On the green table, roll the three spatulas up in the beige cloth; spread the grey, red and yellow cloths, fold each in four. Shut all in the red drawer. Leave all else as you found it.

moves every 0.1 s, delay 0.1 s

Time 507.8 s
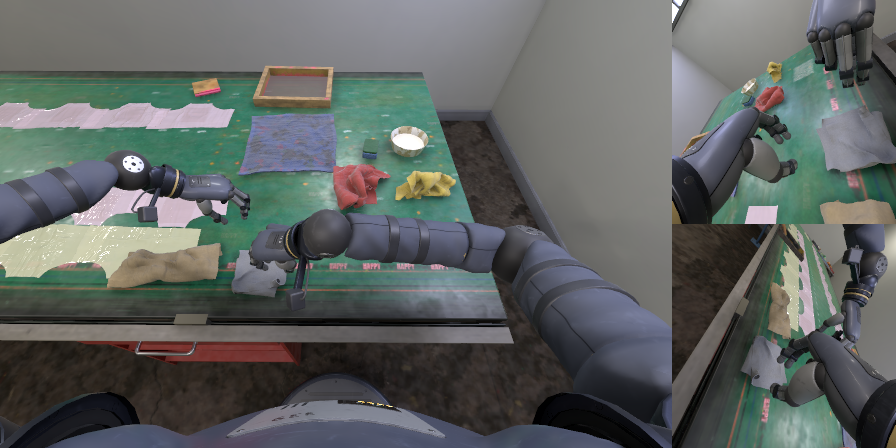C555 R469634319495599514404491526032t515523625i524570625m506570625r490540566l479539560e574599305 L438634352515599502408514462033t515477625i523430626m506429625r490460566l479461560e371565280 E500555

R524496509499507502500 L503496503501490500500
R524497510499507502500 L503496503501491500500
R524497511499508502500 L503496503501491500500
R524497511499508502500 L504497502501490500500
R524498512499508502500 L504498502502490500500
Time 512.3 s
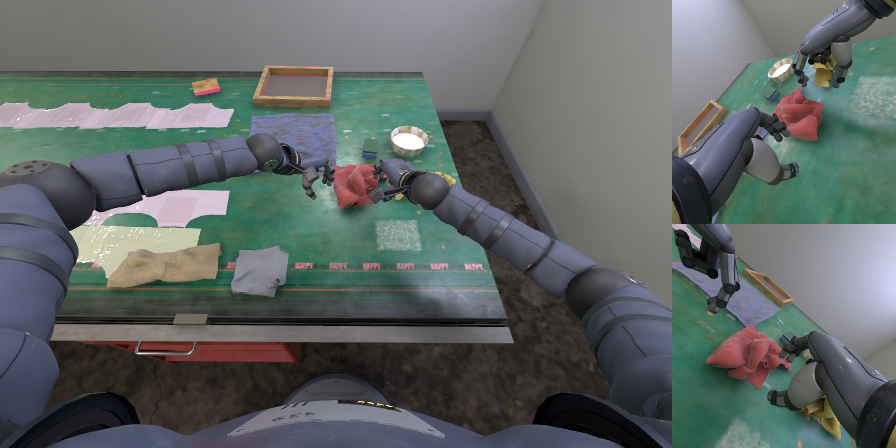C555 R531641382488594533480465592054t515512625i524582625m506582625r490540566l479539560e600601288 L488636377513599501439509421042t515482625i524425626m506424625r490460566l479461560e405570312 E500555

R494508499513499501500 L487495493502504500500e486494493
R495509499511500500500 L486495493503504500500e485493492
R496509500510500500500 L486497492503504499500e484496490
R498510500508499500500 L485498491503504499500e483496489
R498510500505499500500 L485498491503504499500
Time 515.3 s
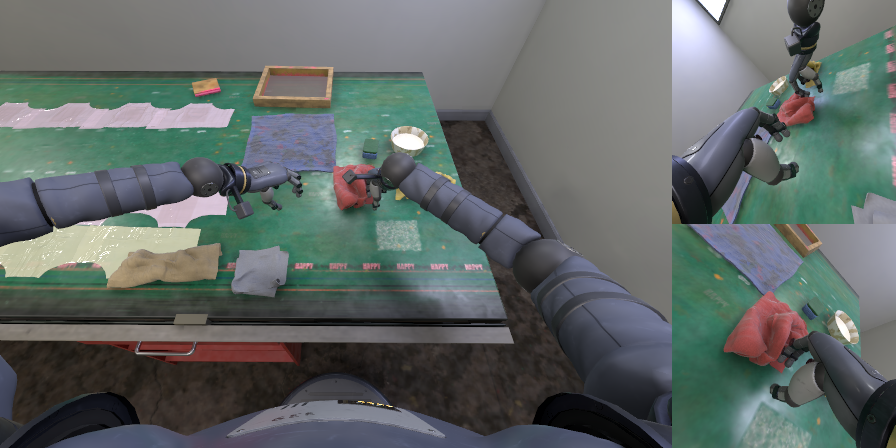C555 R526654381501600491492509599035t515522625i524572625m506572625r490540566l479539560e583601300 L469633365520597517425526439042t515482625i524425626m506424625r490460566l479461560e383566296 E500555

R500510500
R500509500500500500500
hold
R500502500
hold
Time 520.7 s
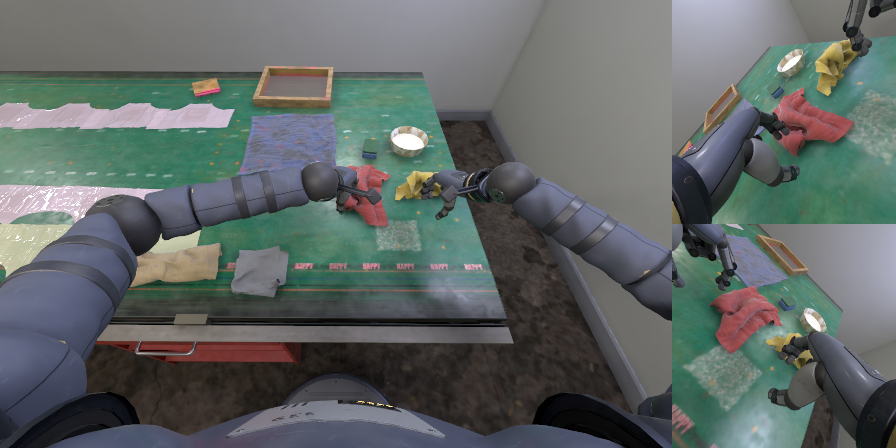C555 R563636363491600504471494596048t515515625i524578625m506578625r490540566l479539560e621588273 L507640369504600509468509406050t515485625i524421626m506420625r490460566l479461560e420586312 E500555

R525488513502491503500 L528509504498487501500
R523489516501491503500 L528510504498487501500e542503504
R521490518501491503500 L528510504498487500500
R520490521501490503500 L528511504498486500500
R519490522500489502500 L527513503498486500500
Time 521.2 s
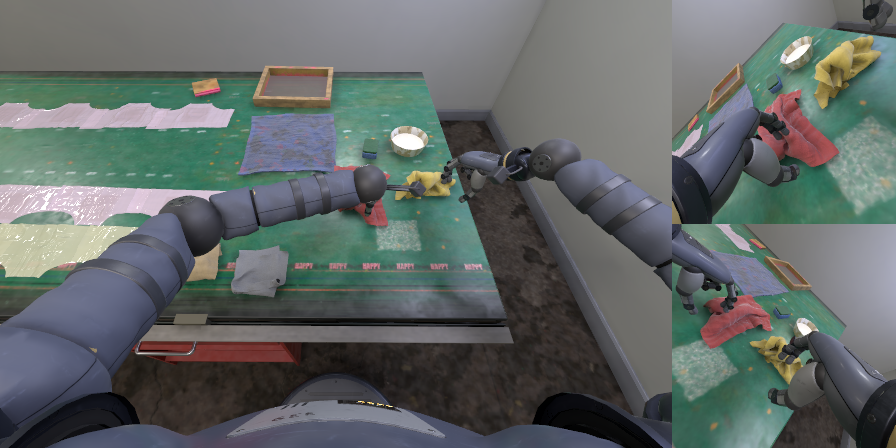C555 R576629371484599505456489589048t515515625i524578625m506578625r490540566l479539560e624582274 L523645371501600505492505400050t515485625i524421626m506420625r490460566l479461560e443590314 E500555

R516492520500491502500 L523511502499489500500
R511495515501493501500 L516508502499492500500
R505497508501496500500 L508504501500495500500
hold
L500499499
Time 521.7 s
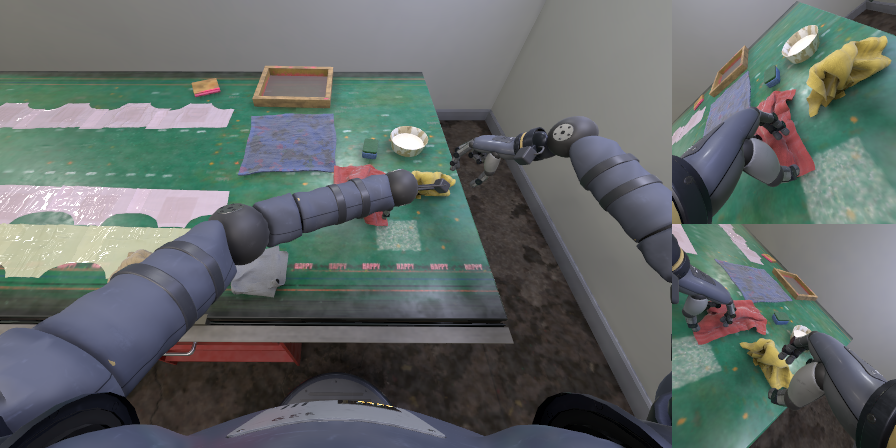C555 R582626379481598503445487582048t515515625i524578625m506578625r490540566l479539560e619583281 L532650372500600502509502400050t515485625i524421626m506420625r490460566l479461560e461591311 E500555

hold
hold
hold
L500503501
L500505501500499500500
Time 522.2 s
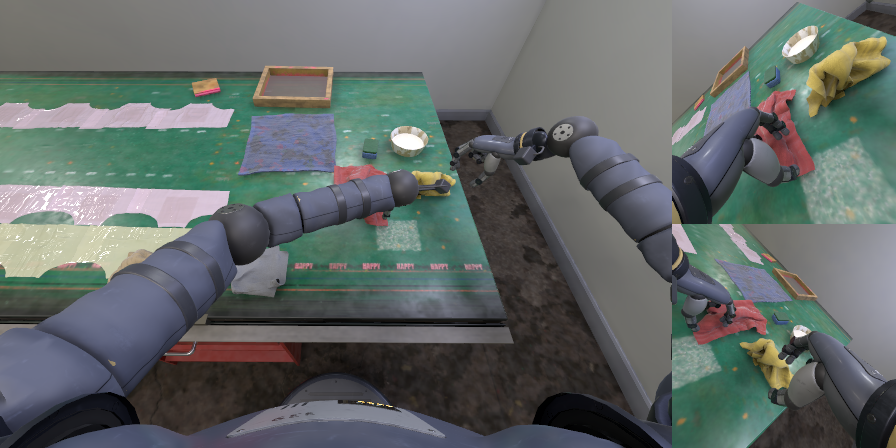C555 R582626379481598503445487582048t515515625i524578625m506578625r490540566l479539560e619583281 L532650372500600503509503400050t515485625i524421626m506420625r490460566l479461560e461591311 E500555

L500508501
L500510501499498500500
L501511502
L502510502500498500500
L500510501500498500500
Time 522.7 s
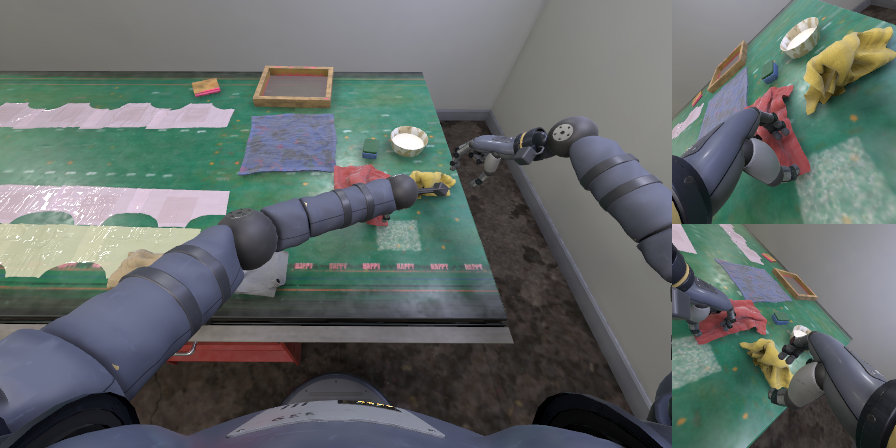C555 R582626379481598503445487582048t515515625i524578625m506578625r490540566l479539560e619583281 L533655373500600502511502401050t515485625i524421626m506420625r490460566l479461560e464592309 E500555

L500510501500498500500
L500508501500498500500
L501506501
hold
L500501500
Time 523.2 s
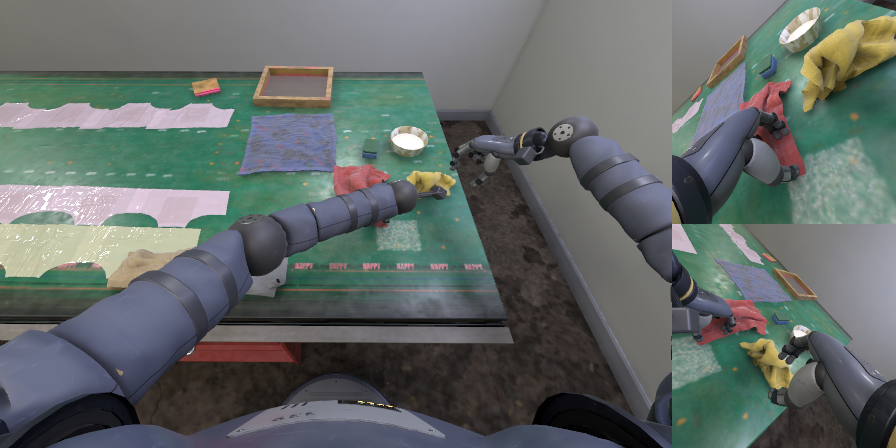C555 R582626379481598503445487582048t515515625i524578625m506578625r490540566l479539560e619583281 L533659374500600501515501401050t515485625i524421626m506420625r490460566l479461560e468593307 E500555

hold
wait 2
L500501500
L500503500
L500504500
L500504500
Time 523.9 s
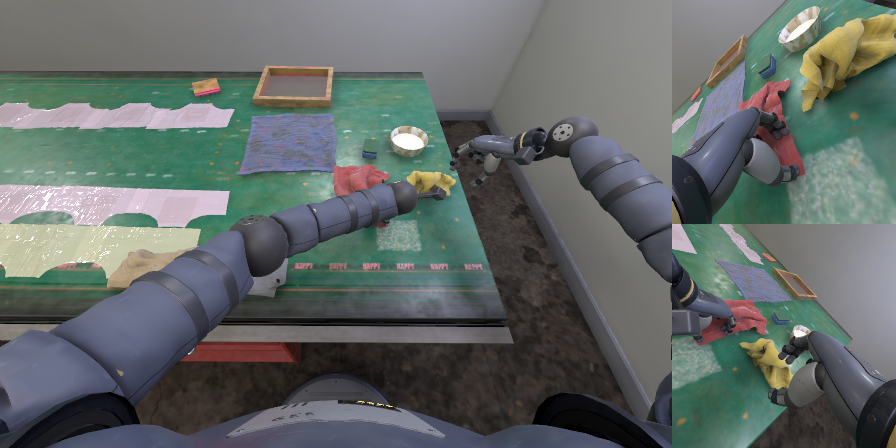C555 R582626379481598503445487582048t515515625i524578625m506578625r490540566l479539560e619583281 L533660374500600502515502401050t514485625i524421626m506420625r490460566l479461560e469593307 E500555

hold
L499505500t502501500
hold
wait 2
L499504499t501492500i500508500m500508500
L499504498t501488500i500512500m500512500
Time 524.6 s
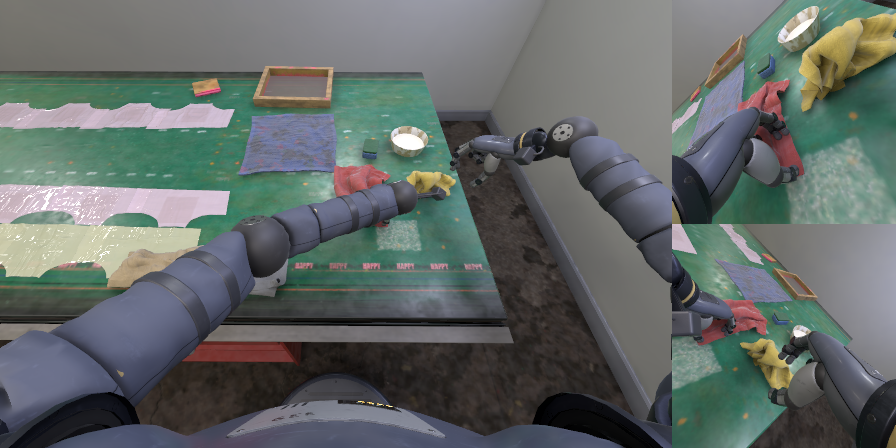C555 R582626380481598503445487582048t515515625i524578625m506578625r490540566l479539560e619583282 L533660374500600501514501401050t514486624i523421626m506421625r490460566l479461560e470593307 E500555

L499504497i500513500m500512500
L499505498t502499500i500510500m500508500
L499505499t502490499i499505499m500503499r500500499l500500499
L499505498t503481496i499509497m500506497r500500497l501500497
L499505497t503474494i498512496m500508496
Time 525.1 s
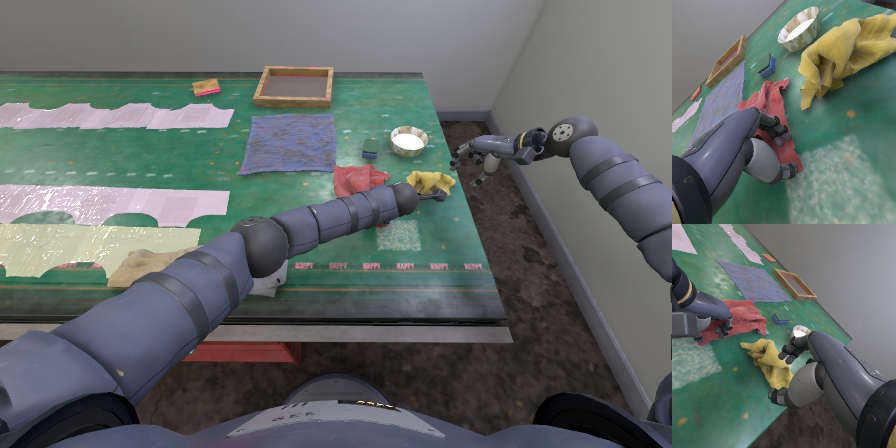C555 R582626380481598503445487582048t515515625i524578625m506578625r490540566l479539560e619583282 L533660373500600502514502401033t514481625i524432626m506434625r490460566l479461560e469593307 E500555

L498505498m500508497r500500497l501499497
L499503499t502485496i500506499m500506499r500500497l501500497
L500503498t501493498i500505499m500504500r500500497l500500498
L500503496t500494498i500506499m500504499r500500497l500500498
L500504495t500494498m500504499r500500497l500500498
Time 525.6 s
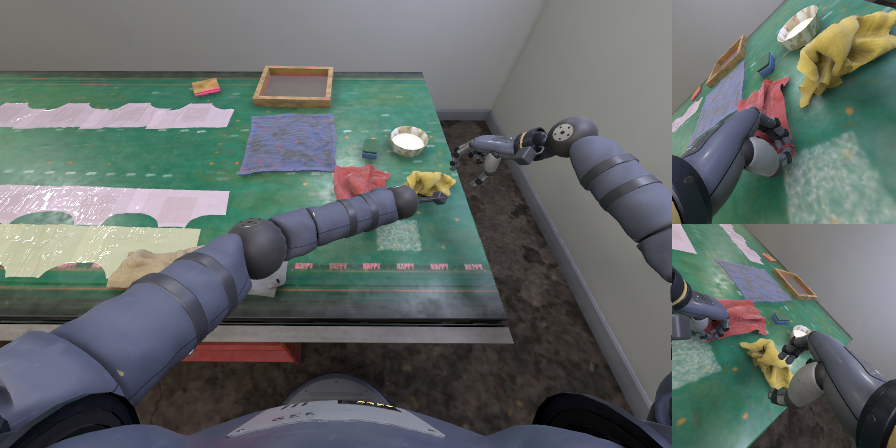C555 R582626379481598503445487582048t515515625i524578625m506578625r490540566l479539560e619583281 L533661372500600502515502401001t517459620i523443623m506443622r490460561l479461555e468594307 E500555

L500505496t500496499i499506499m500504500r500499497l500499498
L501505496t500499500i499505499m500502500l500499498
Lt499502502i499504500m500501501
Lt499503502i500504500m500500501r499499499l500499499
Lt499504502i500503500r499498500
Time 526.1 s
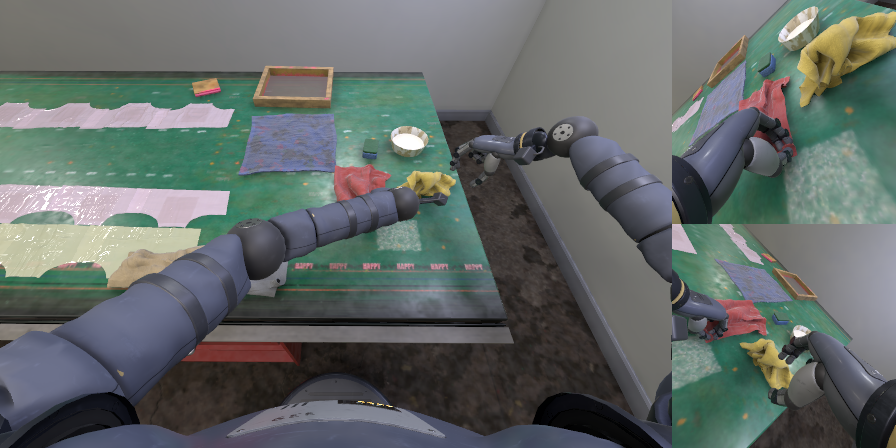C555 R582626379481598503445487582048t515515625i524578625m506578625r490540566l479539560e619583282 L533660371500600503515503401001t516459621i523441625m506445623r491459557l479460552e468595307 E500555

Lt500498500i500506499m500502500r499499501l500500501
L501505496t501490496i499510497m499506498r500499501
L501505495t501485494i498512496m499508497
L501506494i498513496r500499499l500499499
L501505494t501487495m500507497
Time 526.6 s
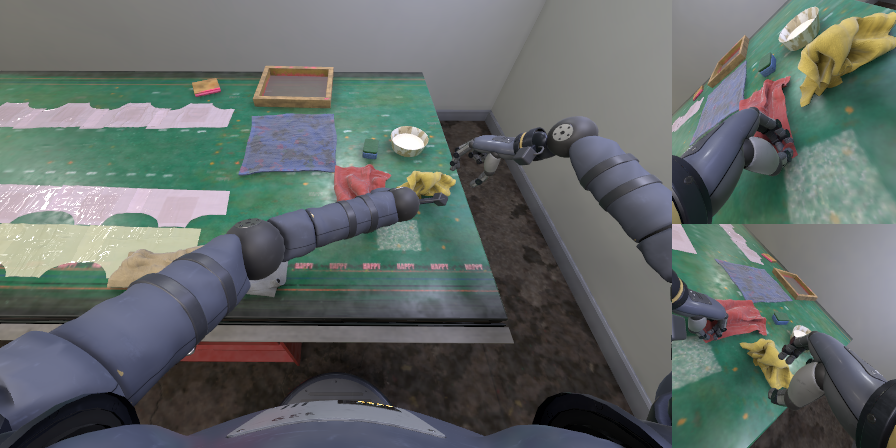C555 R582626379481598503445487582048t515515625i524578625m506578625r490540566l479539560e620583281 L533660371500600503515503401000t516459622i524442625m506446624r490458558l478459553e467595307 E500555

L502505493r500499498
Lt501486495m500508497
Li497513495
hold
Lt501485494m499509496
Li497514495
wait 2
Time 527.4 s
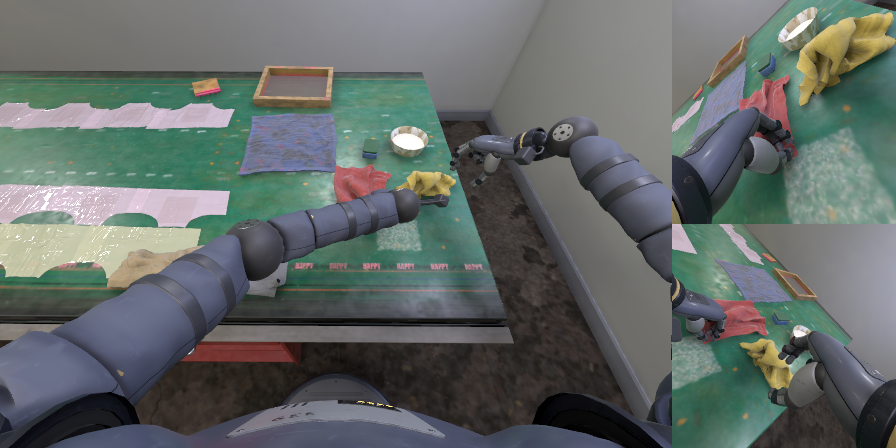C555 R582626379481598503445487582048t515515625i524578625m506578625r490540566l479539560e619583282 L534660370500600503515503401000t516459623i525443626m506447625r490457556l478458551e467595307 E500555

hold
L500501498499500500500
L500501496
L500499497t501484493m500510495
L500496497499500500500
L500494498
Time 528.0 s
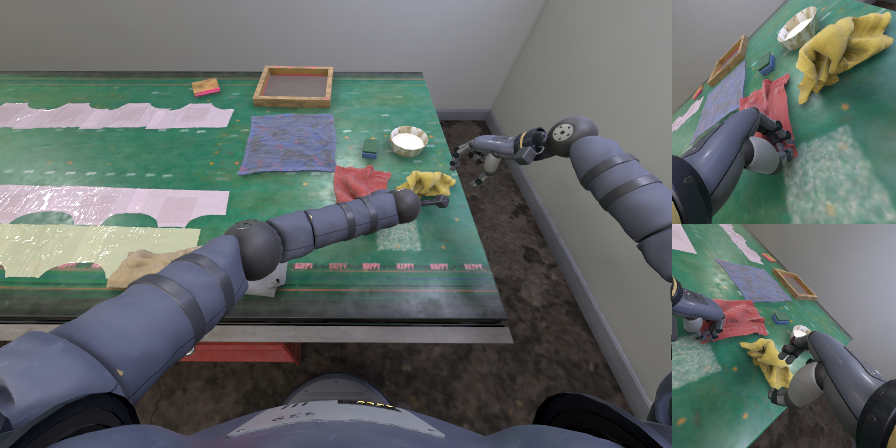C555 R582626379481598503445487582048t515515625i524578625m506578625r490540566l479539560e619583281 L533660369500600502515502401000t516459623i525444626m506447625r490457556l478458551e466595307 E500555

L500493498
L499494497
L499495497500501500500
L498495496500502500500
L497495495500502500500e491496505
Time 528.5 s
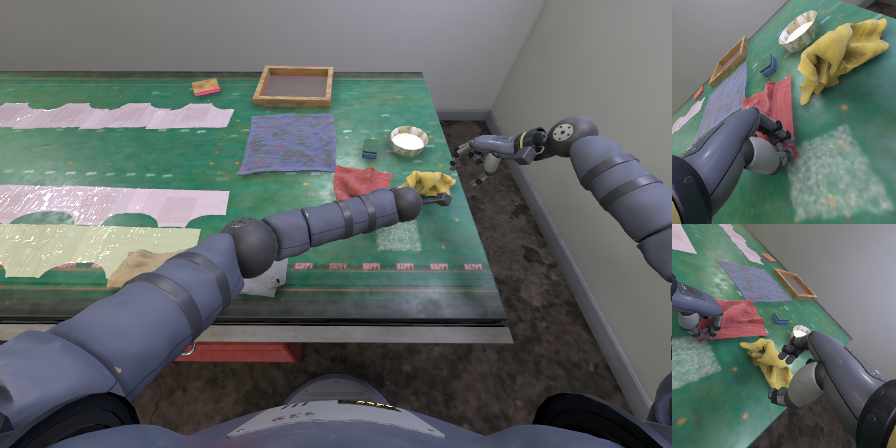C555 R582626379481598503445487582048t515515625i524578625m506578625r490540566l479539560e619583281 L533656367500600502514502401000t517459623i525444626m507447625r490457556l478458551e464595307 E500555

L497496494500503500500e491494507
L497497493500503500500e491495506
L497498494500503500500
L498498496
L499499498
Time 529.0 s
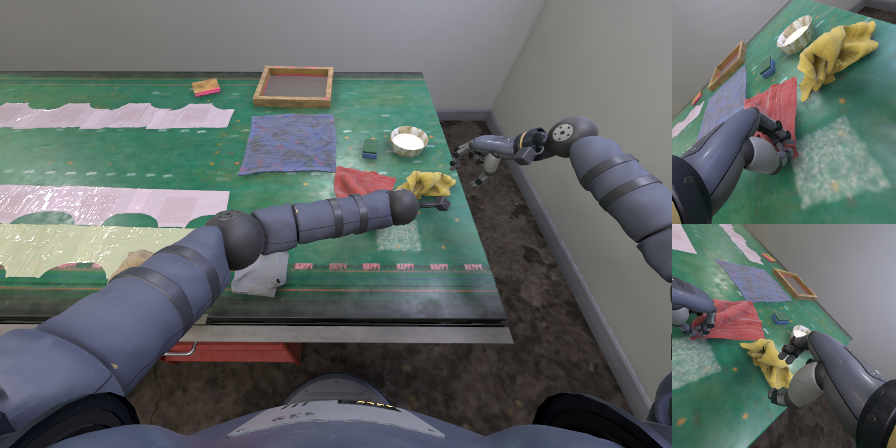C555 R582626379481598503445487582048t515515625i524578625m506578625r490540566l479539560e619583281 L532655364500600502509502400000t517459623i525444626m507447625r490457556l478458551e459593310 E500555

hold
hold
R498500499500499500500 L497499495500503501500
R495500498 L494499490500506501500
R492500498500498499500 L490499486500509500500
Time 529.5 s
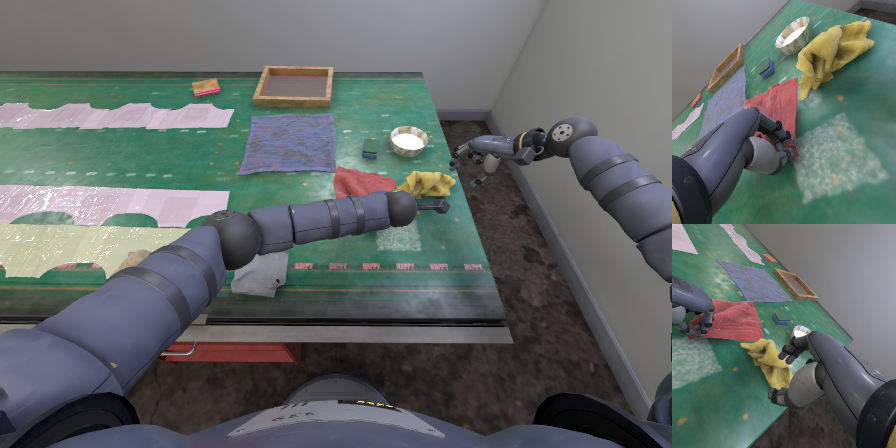C555 R581626379481598503444487582048t515515625i524578625m506578625r490540566l479539560e619583281 L531654362499600502505502400000t517459623i525444626m507447625r490457556l478458551e457594310 E500555

R491501497500497498500 L487498483501510499500
R489501497500497499500 L486498481501511500500
R489502497499497499500 L487498481500511500500
R489503498499497499500 L487499482500510500500
R488502498500497499500 L486500483500510500500e474497501
